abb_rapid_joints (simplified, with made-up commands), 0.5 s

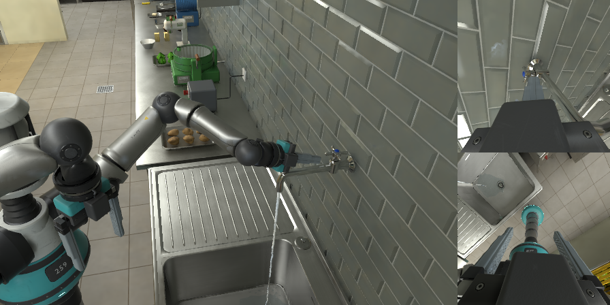R joints 156 13 -109 80 -28 102 -118, 277 2 1527, 0 0 -100, 0 -100 0, 80. L joints -10 120 0 97 -135 58 -162, 462 603 1421, 54 76 -35, 1 -42 -91, 0. Torso joints 470. Camera 711 -236 2051, -44 68 -59, 84 55 0
T_ROB_R: MoveAbsJ [155.9,13.3,-109.2,80.0,-27.7,102.4,-117.5], v10, fine, tool0;
T_ROB_R: g_MoveTo 80.0;
T_ROB_L: MoveAbsJ [-9.9,120.2,-0.4,96.8,-135.2,57.8,-161.8], v10, fine, tool0;
T_ROB_L: g_MoveTo 0.0;
Set_torso [469.7];

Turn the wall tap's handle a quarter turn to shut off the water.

T_ROB_L: MoveAbsJ [-18.9,126.7,-3.9,86.0,-131.4,45.5,-157.6], v100, fine, tool0;
